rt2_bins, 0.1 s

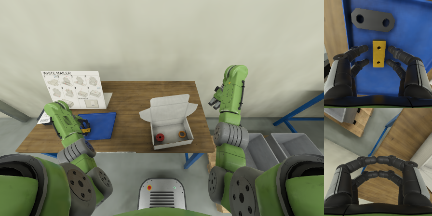R 562 -354 161, 1 0 -100, -55 83 0, 0, tips 18 -8 130, 18 5 130, -18 6 130, -18 -7 130. L 453 549 20, 0 -1 -100, 98 18 0, 44, tips 18 30 147, 18 -30 146, -18 -29 146, -18 29 146. Base. Head 0 52. Camera 109 1 722, 61 0 -79, 0 -100 0

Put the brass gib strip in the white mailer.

0 128 128 128 128 128 128 255 128 128 128 128 128 128 128 128 128 128 128 128 128 128 128 128 128 128 169 128 126 128 128 129 128 128 129 128 128 127 128 128 128 128 128 128
